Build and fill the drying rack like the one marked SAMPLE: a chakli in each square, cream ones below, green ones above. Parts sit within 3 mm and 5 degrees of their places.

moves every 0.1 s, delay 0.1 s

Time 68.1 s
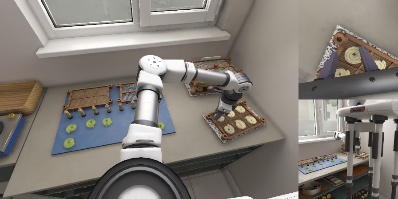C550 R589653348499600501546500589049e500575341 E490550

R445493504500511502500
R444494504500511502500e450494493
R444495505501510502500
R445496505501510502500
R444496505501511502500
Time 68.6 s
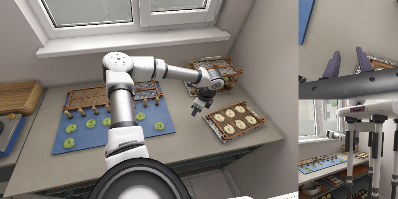C550 R557649351496600504563499577035e474570338 E490550

R444495504501511502500
R445495504501510502500
R445495505502510502500
R445495505502511502500
R445495505501511502500
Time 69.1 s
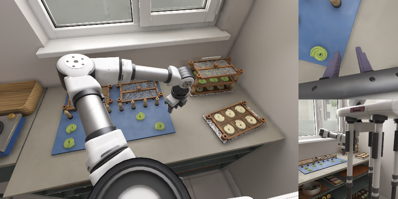C550 R528647354494600508578499563035e449565326 E490550

R445495505501510501500
R445495505502510501500
R445495504502510501500
R445495505502511502500
R445496505502511502500
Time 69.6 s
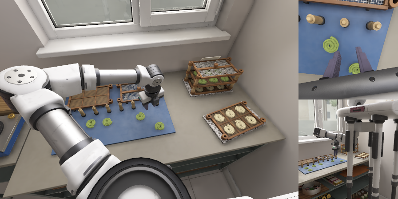C550 R498644357494599512588499547035e428561307 E490550

R445496505502510501500
R445495505502510501500
R445495505502511501500
R445496505502511501500
R446497505502510501500
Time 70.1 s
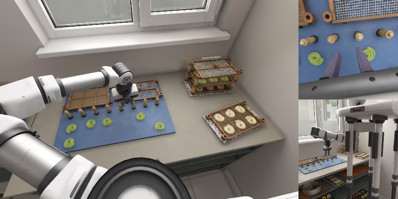C550 R468642360495599517596500528035e415559286 E490550

R448499505502510501500
R453501504502510500500
R464503503502508500500
R476503502501506501500
R488502502
